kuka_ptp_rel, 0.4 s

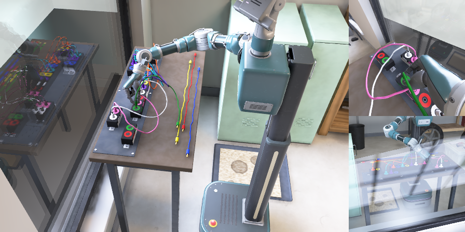R joints 59 46 -68 81 104 -52 3, 576 -91 84, -36 48 -80, 87 49 -9, 1, tips 11 35 125, 16 58 127, 7 45 63, -10 43 56, -22 42 51. Torso joints 741. Base. Camera 196 1061 1120, 12 -72 -69, -99 -16 0

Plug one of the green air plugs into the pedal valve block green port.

GRIP(0.0)
